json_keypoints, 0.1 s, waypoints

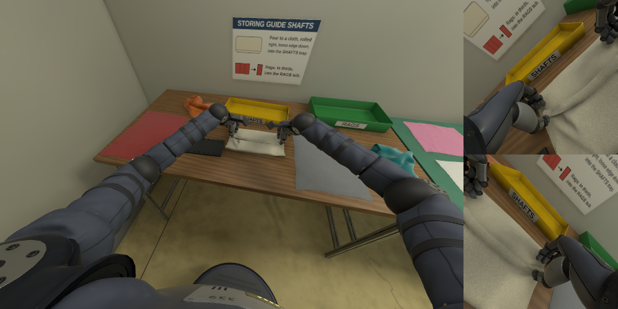R 706 -96 868, 10 0 -99, 98 18 10, 20, tips 15 29 124, 21 64 125, 4 65 125, -12 64 121, -28 67 109. L 708 133 867, 10 0 -99, -98 17 -10, 21, tips 15 -29 124, 21 -64 126, 4 -65 125, -13 -65 122, -28 -66 110. Base. Head 12 48. Camera 127 17 1364, 65 14 -74, 21 -98 0
{"right": {"points": [694.5, -95.0, 987.4, 686.7, -99.1, 866.0, 726.2, -92.0, 869.9], "thumb": [15.1, 29.2, 124.5], "index": [20.8, 64.4, 125.1], "middle": [4.1, 64.6, 125.3], "ring": [-12.4, 64.4, 121.3], "little": [-27.5, 67.0, 109.4]}, "left": {"points": [695.8, 133.1, 986.7, 688.3, 136.3, 865.3, 728.1, 129.3, 869.4], "thumb": [15.3, -28.9, 124.3], "index": [20.9, -64.3, 125.5], "middle": [4.2, -64.7, 125.1], "ring": [-12.6, -64.8, 121.6], "little": [-27.8, -66.5, 109.6]}, "base": [0.0, 0.0, 0.000], "head": [0.212, 0.837]}

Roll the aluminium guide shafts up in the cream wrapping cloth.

{"right": {"points": [693.9, -94.9, 986.0, 686.5, -99.0, 864.7, 725.8, -92.0, 868.7], "thumb": [14.9, 29.5, 124.4], "index": [20.3, 65.2, 125.5], "middle": [3.7, 65.2, 125.5], "ring": [-12.4, 64.5, 121.2], "little": [-27.5, 67.1, 109.4]}, "left": {"points": [696.5, 133.1, 986.5, 688.2, 136.2, 865.1, 728.2, 129.1, 869.1], "thumb": [15.2, -28.5, 124.4], "index": [20.8, -64.5, 125.0], "middle": [4.1, -65.1, 125.2], "ring": [-12.5, -64.5, 121.6], "little": [-27.7, -66.6, 109.5]}, "base": [-0.4, 0.0, 0.000], "head": [0.216, 0.836]}
